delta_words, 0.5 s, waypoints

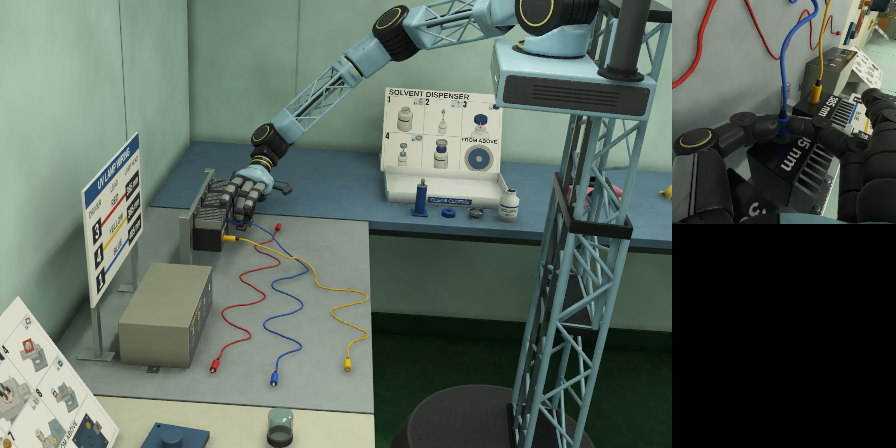R -203 803 1768, -21 53 -82, 0 -84 -54, 5, tips 0 -17 157, 30 95 176, 0 12 159, -30 95 176. Camera 898, 2 41 91, 100 -6 0

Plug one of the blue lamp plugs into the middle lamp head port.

R left 13 up 1 away 2 tipaway 1 close 5t500518489i500500500m500472481r500499501
